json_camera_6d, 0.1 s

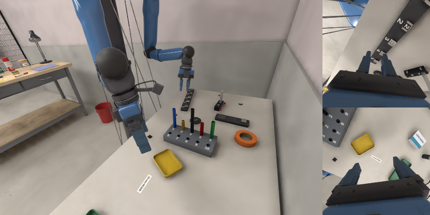R -52 90 433, 30 88 38, 17 34 -92, 94. L 148 -118 930, -7 96 28, 100 6 2, 32. Base. Camera 486, -9 -85 -52
{"right": {"position": [-0.052, 0.090, 0.433], "rotation": [0.940, -0.337, 0.046, 0.167, 0.341, -0.925], "gripper": 0.094}, "left": {"position": [0.148, -0.118, 0.930], "rotation": [0.004, -0.284, 0.959, 0.998, 0.065, 0.015], "gripper": 0.032}, "base": [0.000, 0.000, 0.000]}

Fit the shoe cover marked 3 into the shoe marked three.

{"right": {"position": [-0.052, 0.090, 0.433], "rotation": [0.940, -0.337, 0.046, 0.167, 0.341, -0.925], "gripper": 0.094}, "left": {"position": [0.144, -0.111, 0.916], "rotation": [-0.326, -0.284, 0.902, 0.936, 0.037, 0.350], "gripper": 0.032}, "base": [0.000, 0.000, 0.000]}
